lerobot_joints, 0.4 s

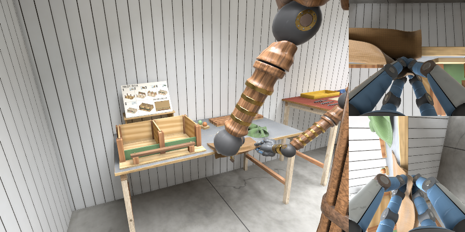R joints 49 39 -136 73 -53 -64 -6, 670 -169 -2, 95 -2 -31, -20 71 -67, 4, tips 0 -10 179, 12 5 181, 2 13 183, -9 -2 183. L joints 66 27 -115 84 -31 -42 31, 715 137 28, 82 -2 -57, -39 71 -58, 0, tips 0 10 181, 10 2 184, -1 -10 184, -12 -2 183. Torso joints 536. Base. Camera -408 789 683, 92 -27 -30, -31 -95 -7
{"right_j1.pos": 48.8, "right_j2.pos": 39.4, "right_j3.pos": -136.4, "right_j4.pos": 72.6, "right_j5.pos": -53.2, "right_j6.pos": -63.6, "right_j7.pos": -6.3, "right_grip.pos": 2, "right_thumb_x.pos": 0.0, "right_thumb_y.pos": -10.4, "right_thumb_z.pos": 179.2, "right_index_x.pos": 11.6, "right_index_y.pos": 4.8, "right_index_z.pos": 181.5, "right_middle_x.pos": 1.8, "right_middle_y.pos": 13.4, "right_middle_z.pos": 183.0, "right_ring_x.pos": -9.2, "right_ring_y.pos": -1.7, "right_ring_z.pos": 182.9, "left_j1.pos": 65.8, "left_j2.pos": 27.0, "left_j3.pos": -114.9, "left_j4.pos": 83.6, "left_j5.pos": -30.7, "left_j6.pos": -41.8, "left_j7.pos": 30.8, "left_grip.pos": 0, "left_thumb_x.pos": 0.0, "left_thumb_y.pos": 9.6, "left_thumb_z.pos": 181.1, "left_index_x.pos": 10.5, "left_index_y.pos": 2.2, "left_index_z.pos": 183.7, "left_middle_x.pos": -1.1, "left_middle_y.pos": -9.7, "left_middle_z.pos": 183.6, "left_ring_x.pos": -12.1, "left_ring_y.pos": -2.1, "left_ring_z.pos": 183.2, "t1.pos": 535.7, "forward.pos": 0.0, "left.pos": 0.0, "turn_left.pos": 0.0}

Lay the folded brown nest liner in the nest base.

{"right_j1.pos": 48.8, "right_j2.pos": 39.4, "right_j3.pos": -136.3, "right_j4.pos": 72.6, "right_j5.pos": -53.1, "right_j6.pos": -63.6, "right_j7.pos": -6.3, "right_grip.pos": 0, "right_thumb_x.pos": 0.0, "right_thumb_y.pos": 22.4, "right_thumb_z.pos": 155.2, "right_index_x.pos": -37.7, "right_index_y.pos": 0.0, "right_index_z.pos": 138.4, "right_middle_x.pos": 0.1, "right_middle_y.pos": -38.6, "right_middle_z.pos": 137.4, "right_ring_x.pos": 42.1, "right_ring_y.pos": -0.3, "right_ring_z.pos": 138.4, "left_j1.pos": 67.6, "left_j2.pos": 27.0, "left_j3.pos": -116.9, "left_j4.pos": 84.3, "left_j5.pos": -31.5, "left_j6.pos": -42.0, "left_j7.pos": 31.5, "left_grip.pos": 0, "left_thumb_x.pos": 0.0, "left_thumb_y.pos": -26.4, "left_thumb_z.pos": 154.1, "left_index_x.pos": -43.6, "left_index_y.pos": -0.3, "left_index_z.pos": 138.1, "left_middle_x.pos": -0.1, "left_middle_y.pos": 46.0, "left_middle_z.pos": 138.7, "left_ring_x.pos": 40.7, "left_ring_y.pos": 0.4, "left_ring_z.pos": 139.2, "t1.pos": 535.7, "forward.pos": -0.2, "left.pos": 0.1, "turn_left.pos": 0.0}
